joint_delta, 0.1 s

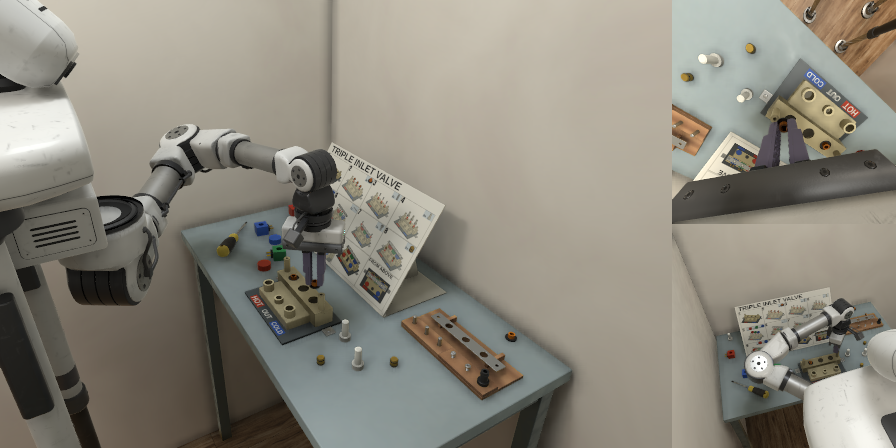R joints -58 102 73 130 70 94 56, 583 -55 108, 0 0 -100, -77 64 0, 12. Torso joints 545. Base. Camera 208 -750 646, 46 75 -47, 86 -51 1

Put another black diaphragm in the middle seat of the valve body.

R433474510505527511566496 B500500500
